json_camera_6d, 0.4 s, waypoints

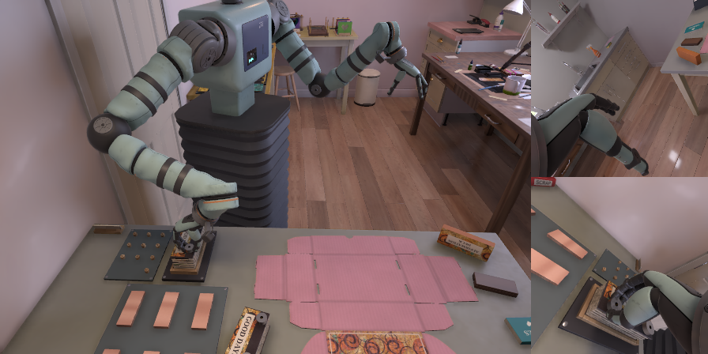R -193 180 842, 2 83 56, -95 -15 26, 15, tips 13 27 104, 20 55 105, 5 54 105. L 467 -276 1096, 2 82 57, -92 -21 34, 81, tips 13 10 103, 18 -89 104, 3 -90 105. Base. Camera 1519, -3 -82 -57
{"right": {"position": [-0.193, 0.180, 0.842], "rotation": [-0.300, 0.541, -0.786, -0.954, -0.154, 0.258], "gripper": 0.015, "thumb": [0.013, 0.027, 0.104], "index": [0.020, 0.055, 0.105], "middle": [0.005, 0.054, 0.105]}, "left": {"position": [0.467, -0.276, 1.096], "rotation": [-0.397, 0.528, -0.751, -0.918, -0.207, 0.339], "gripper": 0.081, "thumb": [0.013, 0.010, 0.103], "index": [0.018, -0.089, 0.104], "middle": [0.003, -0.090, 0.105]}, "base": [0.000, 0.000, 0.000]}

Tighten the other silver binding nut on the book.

{"right": {"position": [-0.193, 0.180, 0.842], "rotation": [-0.931, 0.224, -0.288, -0.365, -0.522, 0.771], "gripper": 0.000, "thumb": [0.014, 0.040, 0.100], "index": [0.019, 0.048, 0.103], "middle": [0.005, 0.048, 0.103]}, "left": {"position": [0.467, -0.277, 1.096], "rotation": [-0.396, 0.527, -0.751, -0.918, -0.207, 0.339], "gripper": 0.081, "thumb": [0.013, 0.010, 0.103], "index": [0.018, -0.089, 0.104], "middle": [0.003, -0.090, 0.105]}, "base": [0.000, 0.000, 0.000]}
